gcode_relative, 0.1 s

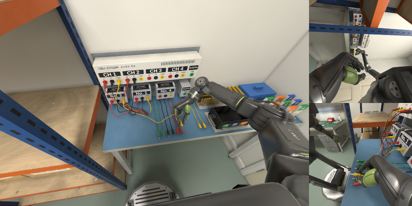R 409 -202 80, -63 10 -77, 18 98 -2, 0, tips 15 37 124, 17 57 125, 7 45 63, -10 42 56, -22 41 51. L 71 212 48, -6 -75 66, -96 22 15, 10, tips 15 -34 125, 21 -59 126, 4 -59 126, -13 -60 122, -28 -62 109. Base. Head -9 49. Camera 98 -12 611, 65 -10 -75, -15 -99 0

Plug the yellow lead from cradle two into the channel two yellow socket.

T1 G91 G1 X4.7 Y9.4 Z10.6 A-0.6 B0.3 C-9.3 S0.0
T1 M100 (thumb) -1.0 1.3 -1.0
T2 G91 G1 X-0.3 Y-0.4 Z0.1 A0.0 B0.0 C0.0 S9.8
